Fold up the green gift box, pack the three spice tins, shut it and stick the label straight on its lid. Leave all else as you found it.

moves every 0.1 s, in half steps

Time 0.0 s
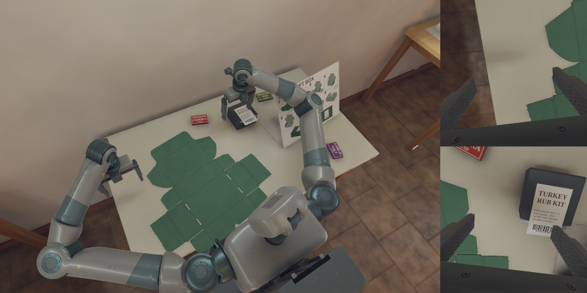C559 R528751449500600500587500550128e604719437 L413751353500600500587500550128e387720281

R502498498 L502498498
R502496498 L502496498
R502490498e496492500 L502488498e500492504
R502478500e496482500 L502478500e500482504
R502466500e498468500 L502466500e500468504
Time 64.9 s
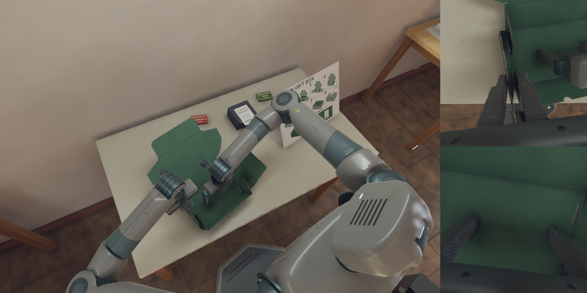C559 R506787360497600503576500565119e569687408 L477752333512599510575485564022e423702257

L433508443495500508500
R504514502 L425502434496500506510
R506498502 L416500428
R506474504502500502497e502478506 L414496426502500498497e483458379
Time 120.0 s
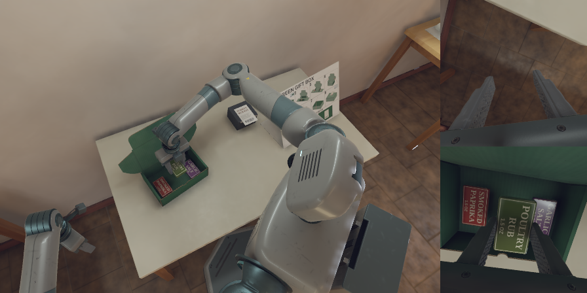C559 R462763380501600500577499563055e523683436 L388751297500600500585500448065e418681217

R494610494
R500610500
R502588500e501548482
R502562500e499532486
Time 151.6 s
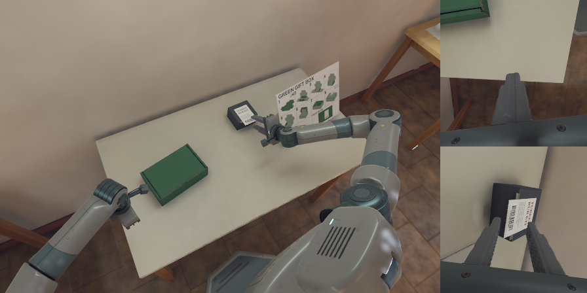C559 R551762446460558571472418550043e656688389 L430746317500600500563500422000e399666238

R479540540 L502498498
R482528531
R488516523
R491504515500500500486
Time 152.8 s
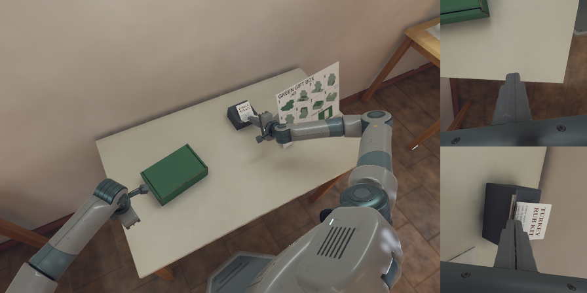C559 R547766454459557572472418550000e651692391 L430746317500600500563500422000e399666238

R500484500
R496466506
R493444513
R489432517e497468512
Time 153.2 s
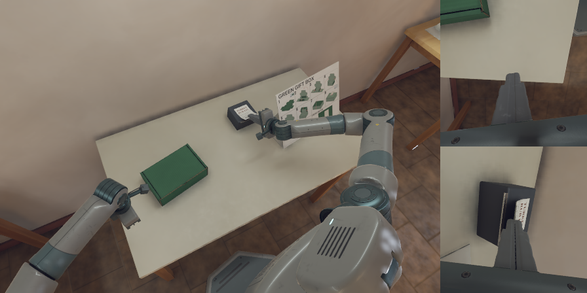C559 R547761455460558571472418550000e651690391 L430746317500600500563500422000e399666238

R491430513e499468510
R493428509e503468508
R492426499e502470506
R485424487
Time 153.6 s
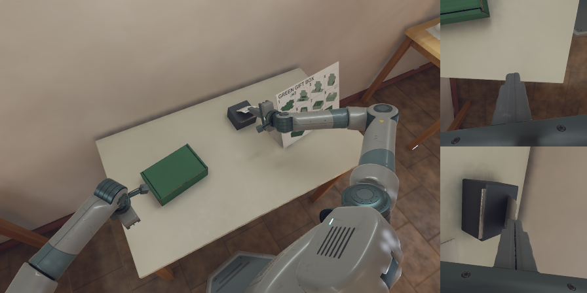C559 R545750456460558571472418550000e652685392 L430746317500600500563500422000e399666238

R465434467502498500500
R444448446
R416468420500494500500
R396482402500494500500
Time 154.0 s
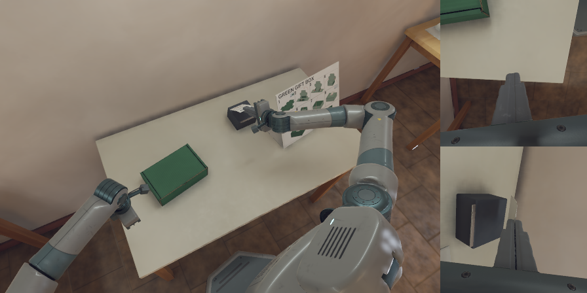C559 R536742448459558571471418550000e648684395 L430746317500600500563500422000e399666238

R383492389500492500500e398544534
R377494383e382550535
R374496381500492500500e370548532
R374494381e364552527
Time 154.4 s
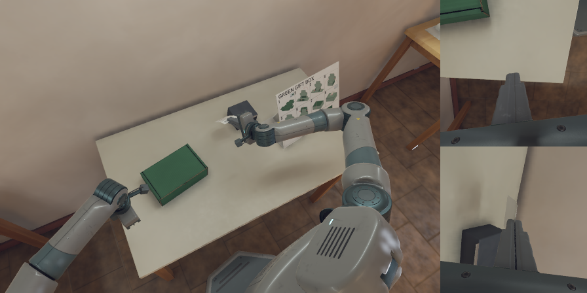C559 R519742432456558569469418549000e632691400 L430746317500600500563500422000e399666238

R374496381500492500500e355552517
R376496381500492500500e346552508
R376496379500492500500e342548500
R376496379500492500500e339546492
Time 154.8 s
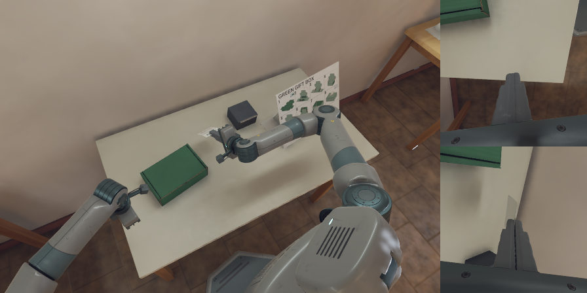C559 R497741412453558567467418547000e609699402 L430746317500600500563500422000e399666238

R374496379500492500500e336542483
R376496381500492500500e335538473
R377496383e335532463
R381496387500494500500e344528456
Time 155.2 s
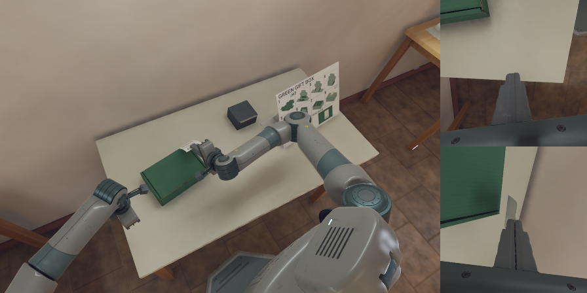C559 R477741393451558565465418546000e583706398 L430746316500600500563500422000e399666238

R398496400500494502500e368520456
R422496420500494502500e401514462
R452496450e440508475
hold
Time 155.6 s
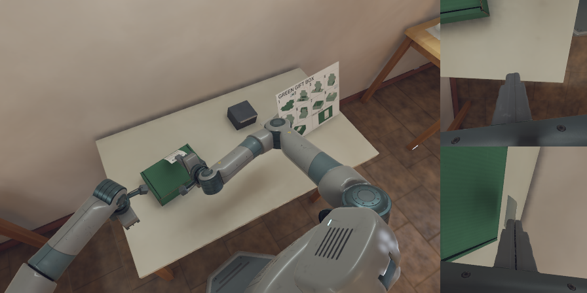C559 R465741381449557564464418545000e565708392 L429746316500600500563500422000e399666238

R495498490500498500500
R502498498
hold
hold
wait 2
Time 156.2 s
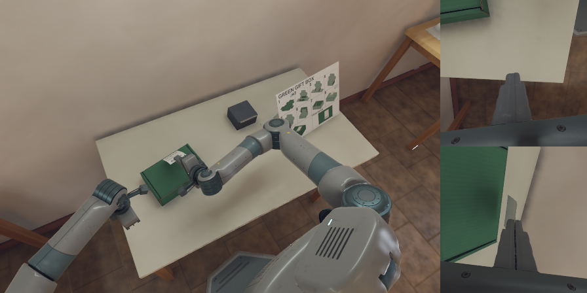C559 R464741380448558564464418545000e563708392 L430746316500600500563500422000e399666238

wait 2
R504518502 L508498521
R504540500 L511500543
R508556497502500502500 L518502571
R511556493504500504500 L521502589
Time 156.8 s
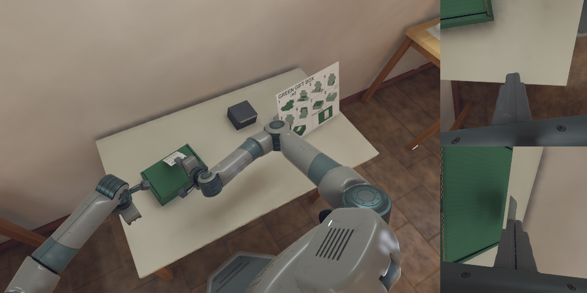C559 R464746380448557564464418545000e565711391 L430746321500600500563500422000e400667243

R515550487509500507500 L524502602
R517542481511500509500 L527502610502500502500
R518538479513500509500 L527504616
R519536481513500511500 L527504620
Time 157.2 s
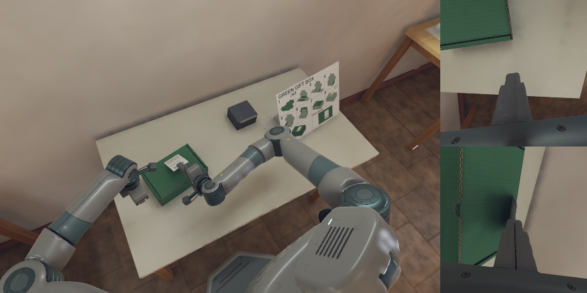C559 R466753378446552566467415540000e567717388 L434747338500600500563500422000e404668260

R517534483513500511500 L527504620e547506613
R513534485515500513500 L527504620502500502500e553504612
R511530487517500513500 L527502612e554502604
R509528489517500515500 L524502602
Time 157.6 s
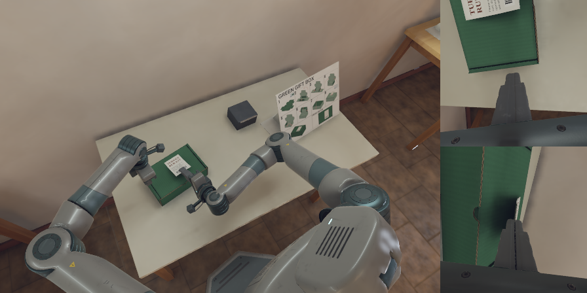C559 R468759376443543570473410534000e569723385 L438748358500600500563500422000e412669277

R507526491517500515500 L521502587504500502500
R507522491517500515500 L520502573
R506516494 L535508557
L554516548
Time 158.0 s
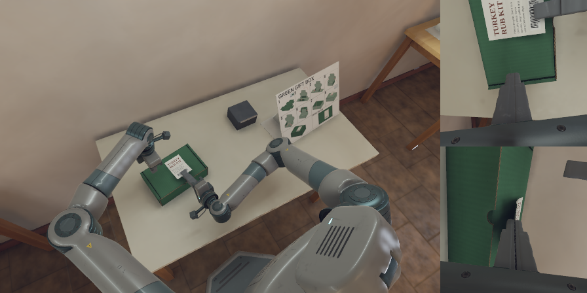C559 R469763375441532574480405525000e570728382 L441749370499600501563501422000e419670288

R502502500 L580530548
R500500500 L598544551e562528569
L598558545
L583568534
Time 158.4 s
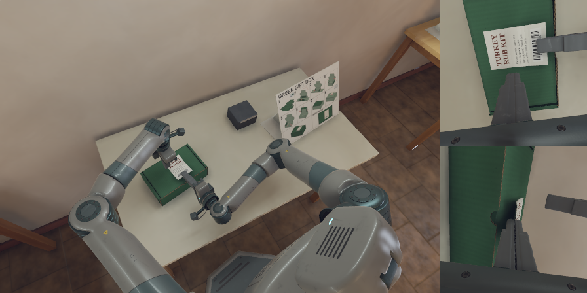C559 R469764375440531574481405524000e571728381 L455755378499600501563501422000e427674298

R500500500 L560568521
Re496494504 L541564511
R500500500 L525552506
L510542501
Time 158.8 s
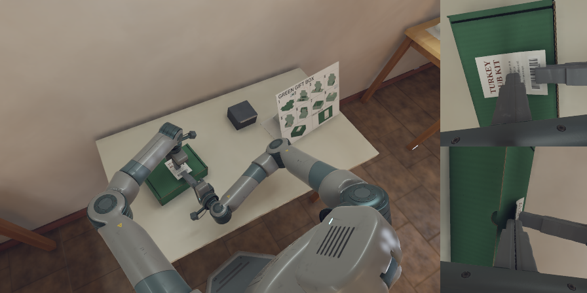C559 R469764375440531574481405524000e570728381 L462765381499600501563501422000e433680303

L497526508
L487516517
L480514526
L472514532
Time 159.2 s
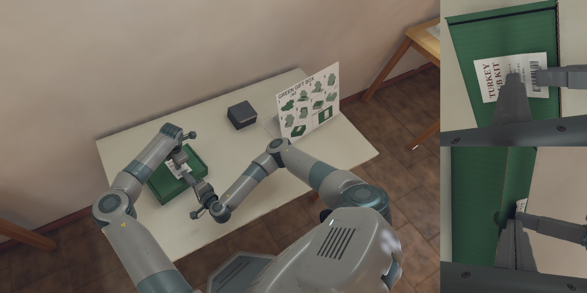C559 R469765376441532574480405525000e570727382 L462767382500600500563500422000e435682304

R501490492 L469514537
L465514537
L463514537
L465514535
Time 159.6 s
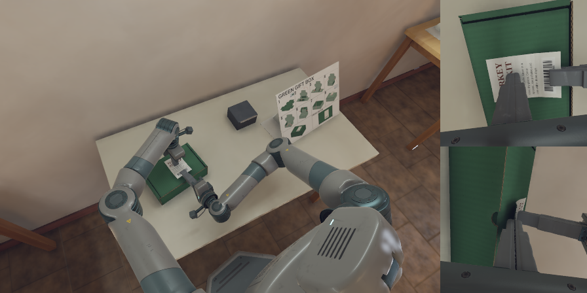C559 R468764376441532574480405525000e570727382 L459767388501600499563499422000e439682307

R503490490 L472512524
R505488490500498500514
R505488490 L485512509
R505492490
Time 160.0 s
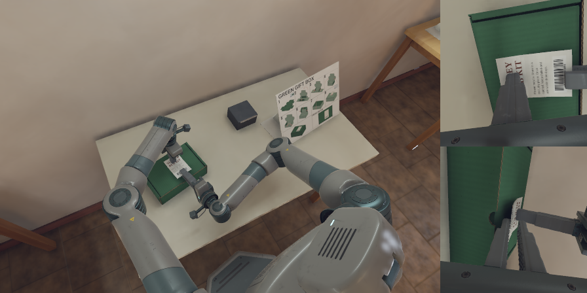C559 R469762375440531574481405524014e570727382 L456767391500600501563501422000e440683309

hold
R502498496
R515498481
R531496461
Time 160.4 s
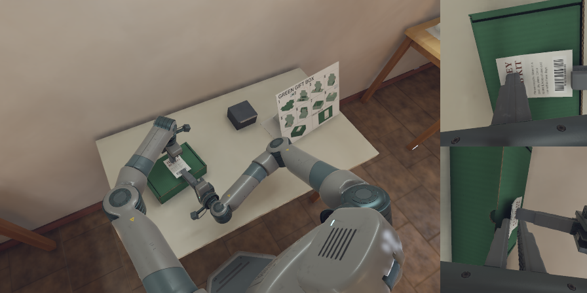C559 R469762374440531574481405524014e570727382 L456767391499600501563501422000e440682309

R546496442e505522486
R549498438e505524482
R542516447498500498500e505524482
R527538464496502494500
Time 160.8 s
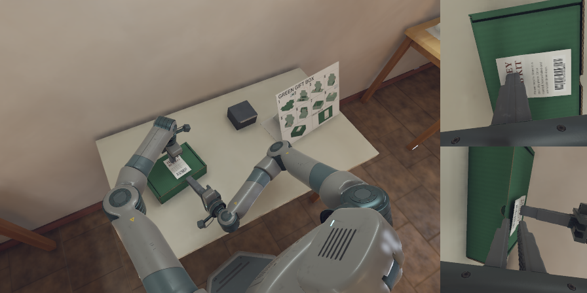C559 R477762365440532573480405525014e572731380 L456767391499600501563502422000e440683309

R513556483493502492500
R502564498491502493500
R495552508
R489534515 L498512496
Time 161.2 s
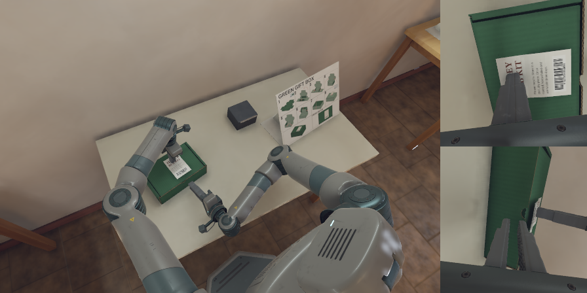C559 R478771364442536573477407528014e573734377 L456767391499600501563502422000e440683309

R491518513 L505512488
L514514477e487502489
L525514464
L532514453
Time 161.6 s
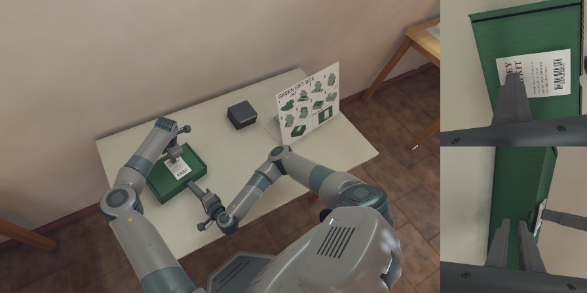C559 R477773366442537573477407529014e573734377 L457767390498600502563503422000e438682307

L534514451
L534514453
L536516453
L538516453
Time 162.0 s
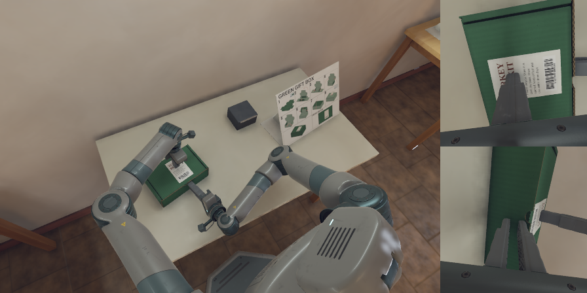C559 R477773365442537572477407529013e574734377 L460767385497600503563504422000e434682304

L535516455
L533516455
L533516457
L533516457
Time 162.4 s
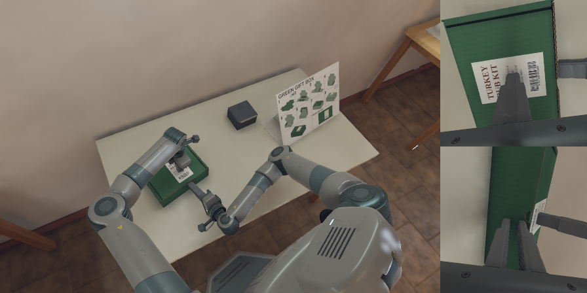C559 R477773365442537572477407529013e574734377 L465767379497600503563504422000e432682301

L535516455
L533516457e493506492
L525516466e498508496
R498498502 L518512475
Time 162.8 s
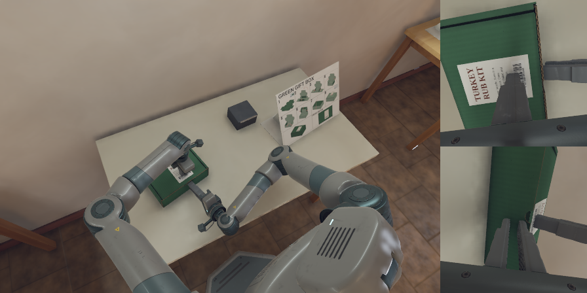C559 R477773365442537572477407529014e574734377 L468768375497600503563504422000e430682300

R507494491 L511496483
R519488481500500498500e502498504 L505476488
R531474484496500496500e509490513 L495456484
R540458499494500494509 L480436477498500498511
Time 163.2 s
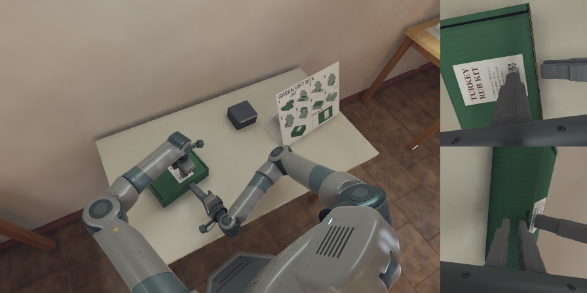C559 R479773363442538572476407529014e574734377 L469767373499600502563502422000e429680299

R552434524489500491500 L463424457
R562410545485500487522 L449420438500500500535
R573396563481500485500e568416581 L434414423
R578392568481500485508e575406582 L429414417500500500512
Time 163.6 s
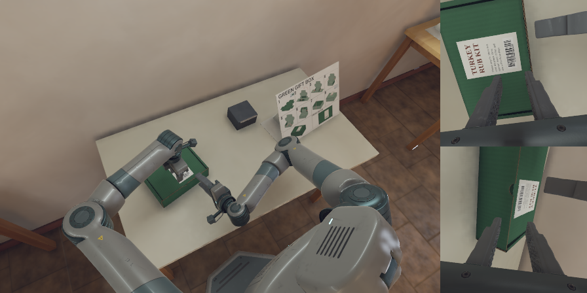C559 R488760369444547569471412536041e581726386 L462753365499600502563502422039e421673291

R571406561485500487500 L436426425
R556428548489500489500 L451444440e462462445
R534456529 L471466462
hold
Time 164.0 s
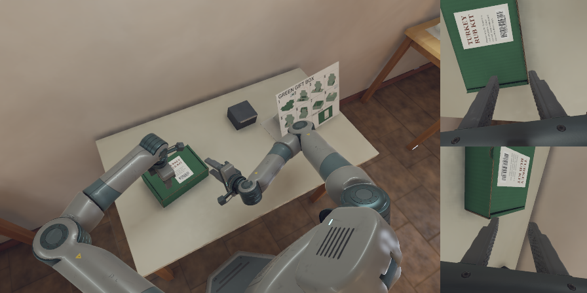C559 R498748377447555565465417543049e591714395 L453743355499600502563502422050e413667280

hold
hold
L500498498
R502498498
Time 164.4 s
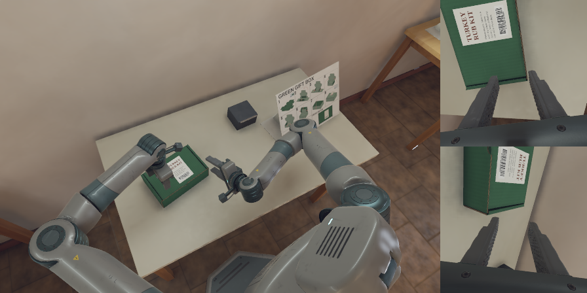C559 R498747378448556565465417543049e592714396 L453743355499600501563502422050e413666279

hold
hold
L502496498
hold
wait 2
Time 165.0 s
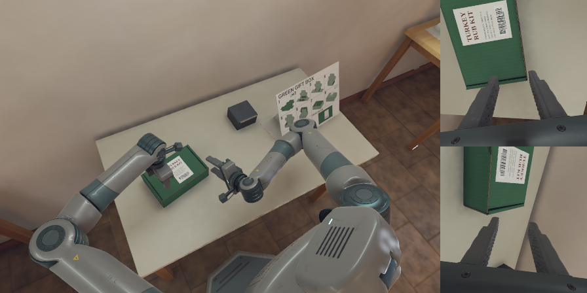C559 R499747378448556565465417543049e592714396 L453742354499600501563502422050e413666279

L502498498
hold
hold
hold
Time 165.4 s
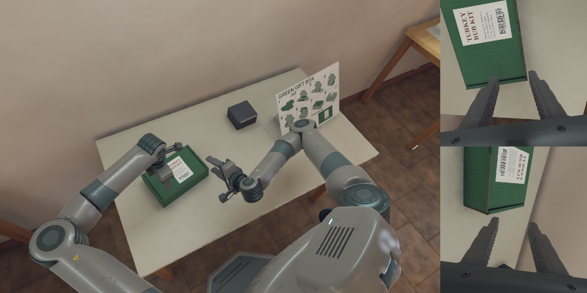C559 R499747378448556565465417543049e592714396 L453742354499600501563502422050e413666279

hold
hold
hold
hold
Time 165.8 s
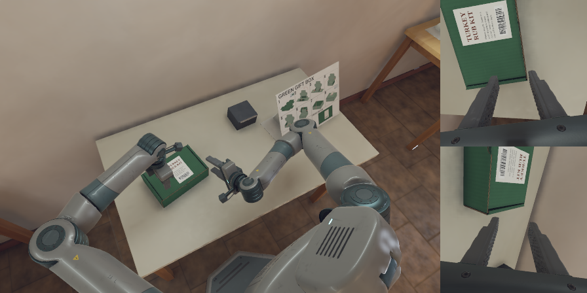C559 R499747378448556565465417543049e592714396 L453742354499600501563502422050e413666279

done
